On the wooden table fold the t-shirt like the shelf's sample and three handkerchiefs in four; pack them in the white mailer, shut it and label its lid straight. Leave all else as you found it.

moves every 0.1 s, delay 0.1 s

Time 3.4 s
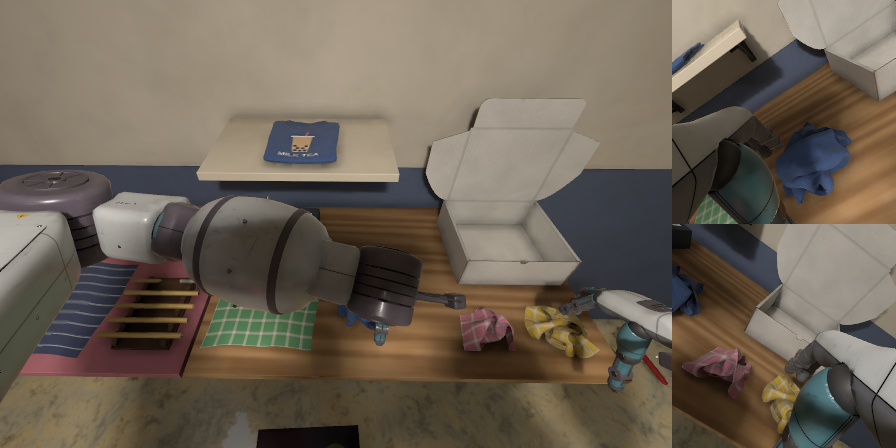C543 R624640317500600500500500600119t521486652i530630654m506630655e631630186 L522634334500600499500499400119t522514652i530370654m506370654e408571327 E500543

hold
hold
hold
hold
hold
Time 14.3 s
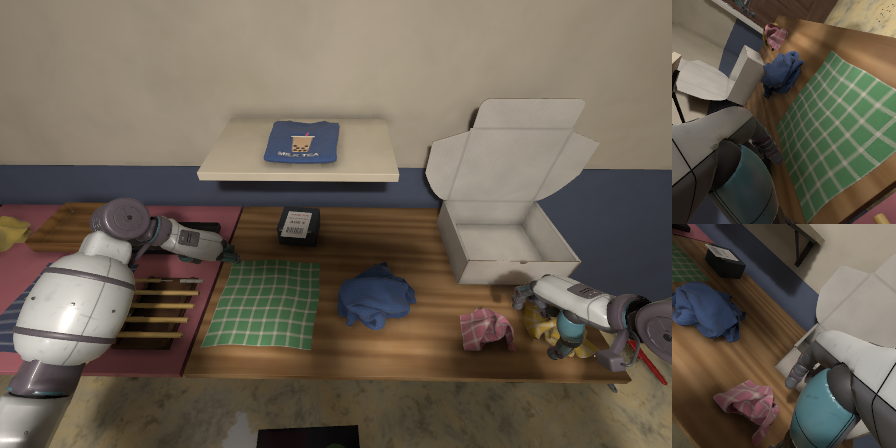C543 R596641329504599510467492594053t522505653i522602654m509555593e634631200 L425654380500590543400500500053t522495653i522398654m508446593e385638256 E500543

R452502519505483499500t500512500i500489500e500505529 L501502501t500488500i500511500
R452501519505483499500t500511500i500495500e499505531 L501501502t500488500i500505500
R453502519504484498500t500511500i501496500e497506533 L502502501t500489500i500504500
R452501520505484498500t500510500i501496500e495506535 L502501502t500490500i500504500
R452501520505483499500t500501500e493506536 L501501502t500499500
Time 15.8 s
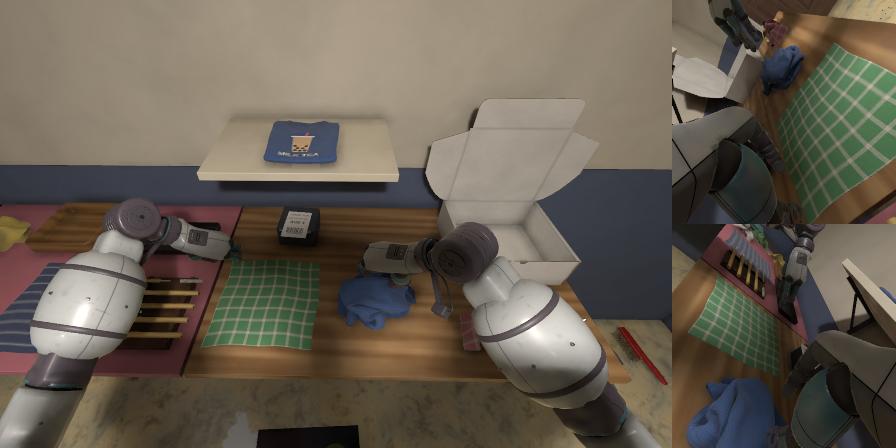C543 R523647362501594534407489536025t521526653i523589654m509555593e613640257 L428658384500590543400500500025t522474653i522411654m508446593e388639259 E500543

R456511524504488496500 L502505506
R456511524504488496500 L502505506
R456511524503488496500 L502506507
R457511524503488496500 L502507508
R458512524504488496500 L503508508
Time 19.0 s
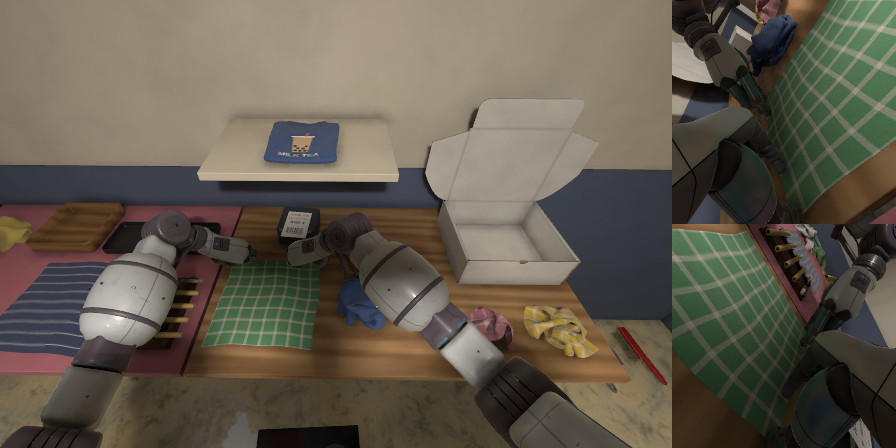C543 R481676396500590544400500500025t521526653i522589654m509555593e577638289 L432677397500590543400500499025t522474653i522411654m508446593e397640268 E500543

Ri500501501
hold
Ri499502501
hold
Li500499501
R500504502i499503500 Lt500499500
Rt500501500i500498500 Lt500498500i500500501
R501504501499500501500t500505500i501494500 L500504502500501500500t499495500i500503500
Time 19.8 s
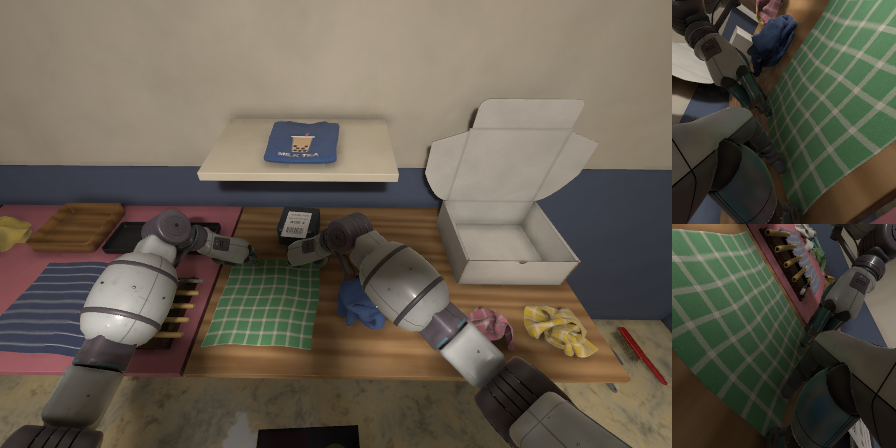C543 R480676396499590544400499500025t521526653i522588655m509555593e577638290 L432677398500590544400501499024t522473653i522411655m508446593e397640268 E500543

R501503501499499502500i501495500 L499504502500501499500t500495500i501506500
Ri501494500 Li501506500
R500504502t501505500i501494500 L499503501t501496500i501506500
R500504502500500501500i501494500 Lt500496500i501507499
R500504501t501505500i501493500 Lt500496500i501508499
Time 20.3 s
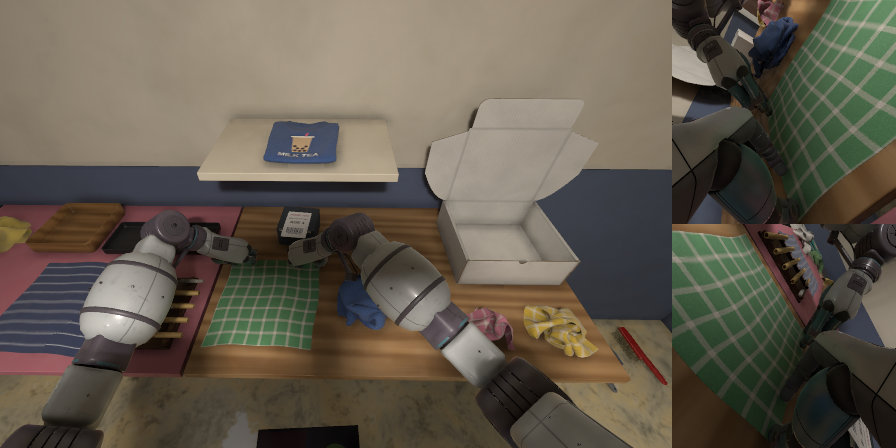C543 R480676396497590544400497499016t520531653i523581655m509555593e577638289 L433677398502590544400502500016t521467653i522415655m508446593e397640268 E500543

Rt501505500i501493500 L499504501t500496500
Rt501505500i501493499 Lt500496500i501506500
Rt501505500i501492499 Lt500496500i501506500
Rt501505500i501491499 Lt500496500i501506500
Rt501505500i501494500 Lt500496500i501508499
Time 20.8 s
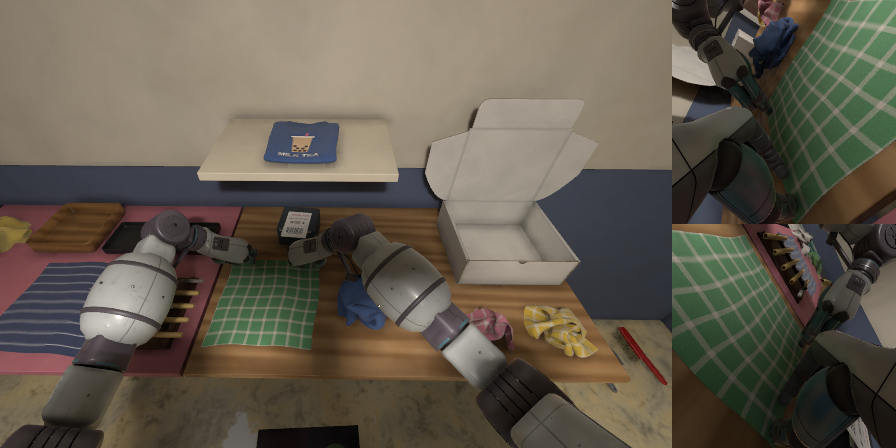C543 R480676396496590544400496499007t521537653i524574655m509555593e578638289 L433677398502590544400502500008t521461653i523420656m508446593e397640269 E500543

Rt501505500i501493500 Lt500496500i501509499
Rt500505500i501492499 Lt500496500i501509499
Rt500505500i501492499 Lt500496500i501508499
Rt500505500 Lt500496500i501509499
Rt500505500 Lt500496500i501509499
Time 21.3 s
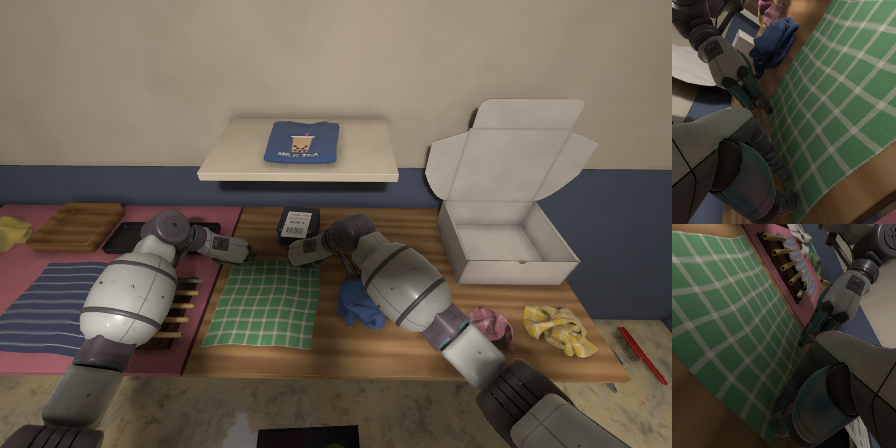C543 R480676396496590544400496499000t521545653i524569656m509555593e577638289 L433677398502590544400502500000t522456653i523425656m508446593e397640269 E500543

Rt500505500 L498504500t500496500i501509499
R501505501t500505500 Lt500496500i502510499
Rt501505498i502491497 Lt500496500i501508499
Rt502517493i504478492m500500497 L498505501t500498500i501506499
R502505501t504528487i507467485m500499496 Lt501488496i503517494m500500498
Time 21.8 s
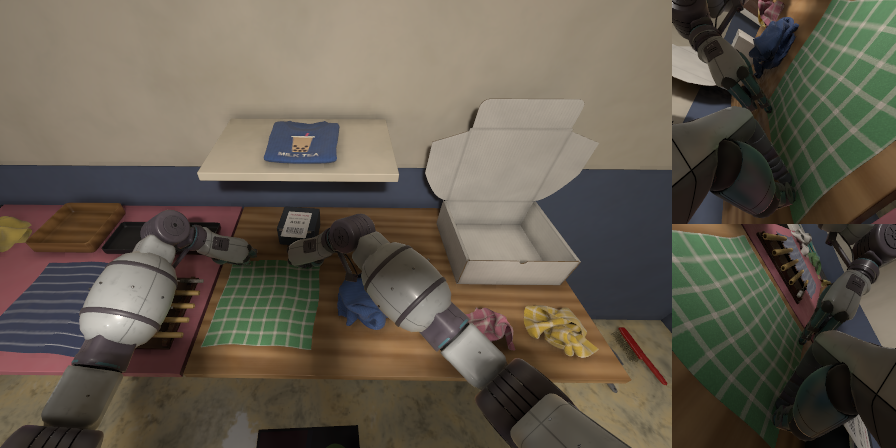C543 R480676396496590544400496499000t522550652i525566655m509555592e578638289 L433677398502590544400502500000t522450653i524432656m508446593e397640268 E500543

Rt504532485i507464482 L499504501t502479492i505526490m500501496
Rm500500496 Lt503472488i506532486
Rm500500496 Lt502480491i504523490m500500496
Rm500500496 Lt501490496i503513495m500500496
R501503501m500500496 L499502500t500498498i501504498m500500496
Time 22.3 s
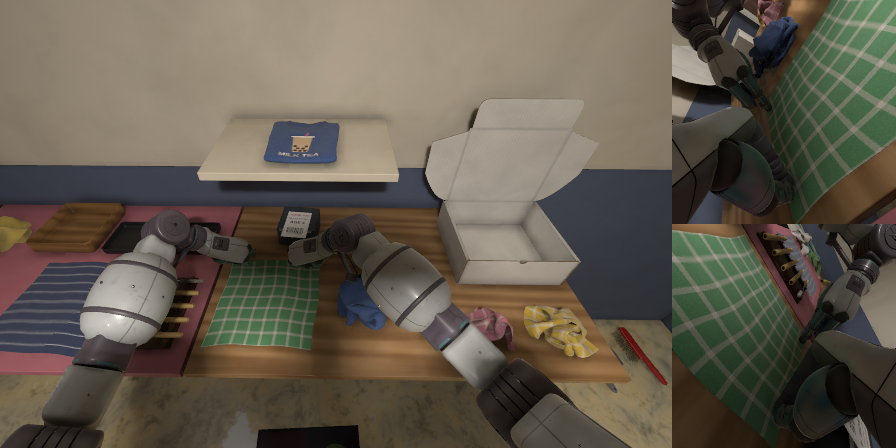C543 R480676396496590544400496499000t520552652i525564655m509554586e578638289 L433676398502590544400502500000t522448652i526435655m508446588e397640269 E500543

R501501500t505530486i507466483m500500496 L499501499t500501499i500502499m500500496
R501498500t504523489i506473487m500500496 L499498499m500500496
R501494499t503516492i504480491m500500496 L499494498m500499497
R500491498t502509495i503488495m500500496 L500491498m500499500
R500490498t501502498i502496498m500500497 L500491498
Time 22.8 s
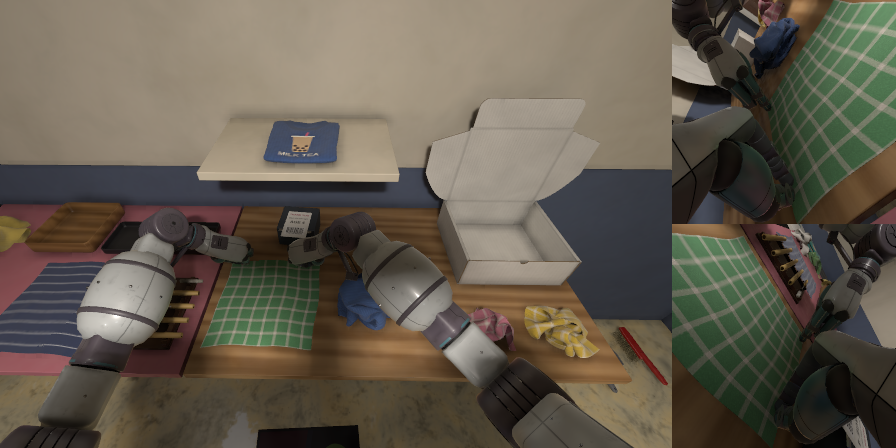C543 R481673395496590544400497499000t521551651i525564655m509554580e578638289 L432674397501590544400501500000t521451652i526434655m509445583e396639268 E500543

R500492498t500497500i501501501m500501497 L500492498m500500502
R500493499m500501501 L500492498
R500494498m500501504 L500494498
R500495499t500505498i501493497m500500506 L500496499m500500501
Rt502518493i503482492
